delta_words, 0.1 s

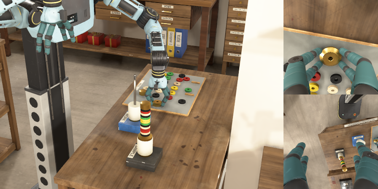R -287 501 1304, 0 100 0, 52 0 86, 112, tips 19 -66 131, 19 66 131, -19 66 131, -19 -66 131. L 80 926 1670, 0 100 0, -99 0 16, 38, tips 18 27 131, 19 -28 131, -19 -28 131, -19 28 131. Base. Camera 953, 0 47 88, 100 -1 0

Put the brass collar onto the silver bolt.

R right 0 tipaway 0t500500500i500500500m500500500r500500500 L right 0 close 21t500486496i500522493m500522493r500478493 B500500500
